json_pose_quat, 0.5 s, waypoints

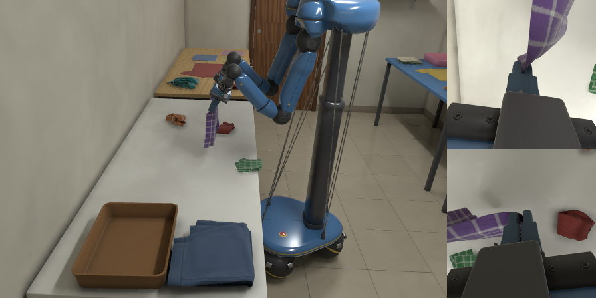R 514 10 288, 46 0 -89, 8 -100 4, 7. L 512 214 288, 46 -14 -88, -88 0 -47, 2. Base. Camera 394 1942 950, 3 -89 -45, -100 -4 2
{"right": {"position": [0.514, 0.010, 0.288], "rotation": [0.012, 0.971, 0.043, 0.236], "gripper": 0.007}, "left": {"position": [0.512, 0.214, 0.288], "rotation": [0.122, -0.674, 0.695, -0.218], "gripper": 0.002}, "base": [0.000, 0.000, 0.000]}

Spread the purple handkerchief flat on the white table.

{"right": {"position": [0.454, 0.022, 0.287], "rotation": [0.012, 0.966, 0.044, 0.254], "gripper": 0.005}, "left": {"position": [0.453, 0.229, 0.286], "rotation": [0.136, -0.670, 0.692, -0.230], "gripper": 0.000}}
